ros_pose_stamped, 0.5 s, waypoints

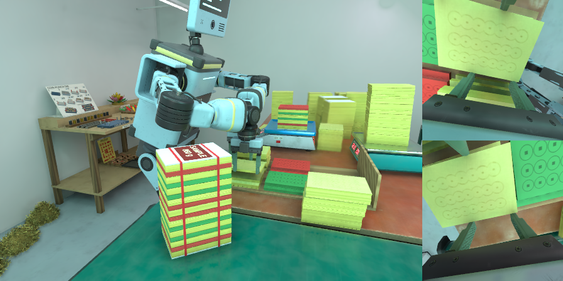R 387 -277 83, 0 -3 -100, 100 -5 0, 76. L 339 -146 83, 0 3 -100, -100 5 0, 75. Base. Camera 567 -1205 464, -31 91 -27, 95 32 -2
right_pose: {position: {x: 0.3873, y: -0.2768, z: 0.0833}, orientation: {x: 0.725, y: 0.688, z: -0.010, w: 0.012}}
right_gripper: {position: 0.0759}
left_pose: {position: {x: 0.3388, y: -0.1459, z: 0.0833}, orientation: {x: -0.688, y: 0.726, z: 0.009, w: 0.009}}
left_gripper: {position: 0.0750}
base: {forward: 0.0000, left: 0.0000, turn_left: 0.000}

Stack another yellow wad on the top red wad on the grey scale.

right_pose: {position: {x: 0.4107, y: -0.1964, z: 0.1645}, orientation: {x: 0.760, y: 0.650, z: -0.006, w: 0.009}}
right_gripper: {position: 0.0761}
left_pose: {position: {x: 0.3767, y: -0.0675, z: 0.1641}, orientation: {x: -0.647, y: 0.763, z: 0.007, w: 0.003}}
base: {forward: 0.0000, left: 0.0001, turn_left: 0.000}
